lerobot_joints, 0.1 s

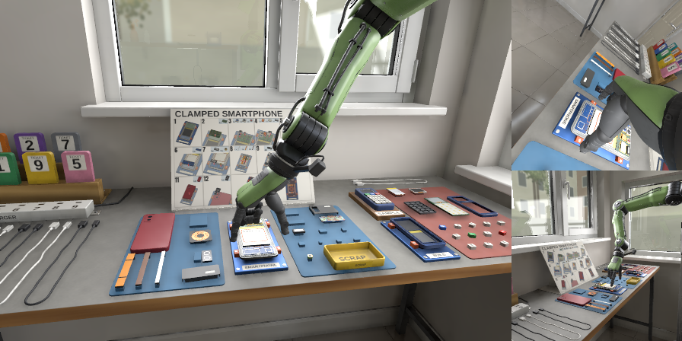R joints -59 82 111 -24 82, 280 -434 57, -11 -5 -99, 99 -4 -11, 64, tips 15 -7 124, 15 101 125, 6 44 74, -10 40 66. Torso joints 764. Base. Camera 383 94 375, -16 -93 -32, -99 17 2
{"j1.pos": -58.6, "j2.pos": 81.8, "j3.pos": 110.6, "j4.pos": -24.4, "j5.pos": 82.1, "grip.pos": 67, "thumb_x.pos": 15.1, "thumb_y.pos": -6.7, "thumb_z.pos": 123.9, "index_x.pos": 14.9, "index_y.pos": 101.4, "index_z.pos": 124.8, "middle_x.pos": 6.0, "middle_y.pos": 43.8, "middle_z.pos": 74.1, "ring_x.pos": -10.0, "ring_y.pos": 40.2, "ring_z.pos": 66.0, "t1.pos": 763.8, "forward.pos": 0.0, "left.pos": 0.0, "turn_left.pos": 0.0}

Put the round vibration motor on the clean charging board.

{"j1.pos": -57.7, "j2.pos": 78.9, "j3.pos": 112.2, "j4.pos": -30.0, "j5.pos": 85.4, "grip.pos": 47, "thumb_x.pos": 15.1, "thumb_y.pos": 7.4, "thumb_z.pos": 117.8, "index_x.pos": 14.8, "index_y.pos": 88.7, "index_z.pos": 122.3, "middle_x.pos": 5.9, "middle_y.pos": 43.0, "middle_z.pos": 75.0, "ring_x.pos": -10.0, "ring_y.pos": 40.2, "ring_z.pos": 65.8, "t1.pos": 763.8, "forward.pos": 0.0, "left.pos": 0.0, "turn_left.pos": 0.0}
